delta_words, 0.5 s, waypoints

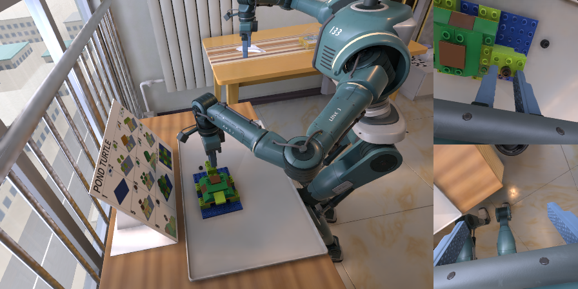R 95 445 1167, 0 100 0, 20 0 98, 110. L -64 606 646, 0 100 0, -23 0 97, 23. Base. Camera 700, -5 64 77, 100 8 0

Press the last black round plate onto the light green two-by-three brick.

R right 0 L left 40 away 40 cw 1 B500500500
